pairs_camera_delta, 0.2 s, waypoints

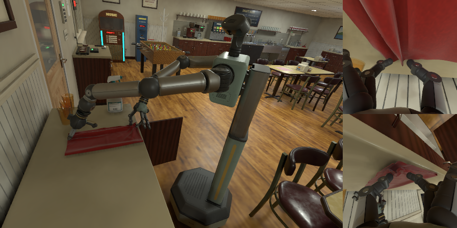R -240 65 1112, -35 93 -13, 88 28 -38, 30, tips 0 -25 145, 23 103 129, 0 23 146, -23 95 136. L -555 114 959, -58 71 41, 13 57 -81, 31, tips 0 25 145, 23 -103 129, 0 -23 147, -23 -98 133. Camera 1562, 11 -86 -49

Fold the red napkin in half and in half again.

R: position x=+2 y=-16 z=-8 rotation rx=+0.2 ry=+0.3 rz=+0.0 grip=-1 thumb thumb_x=+0 thumb_y=-1 thumb_z=+0 index index_x=+0 index_y=+0 index_z=+0 middle middle_x=+0 middle_y=+0 middle_z=+0 ring ring_x=+0 ring_y=+5 ring_z=-5 | L: position x=+1 y=-18 z=-10 rotation rx=-0.4 ry=+0.5 rz=+0.1 grip=+1 thumb thumb_x=+0 thumb_y=+0 thumb_z=+0 index index_x=+0 index_y=+1 index_z=+0 middle middle_x=+0 middle_y=+0 middle_z=+0 ring ring_x=+0 ring_y=-3 ring_z=-3
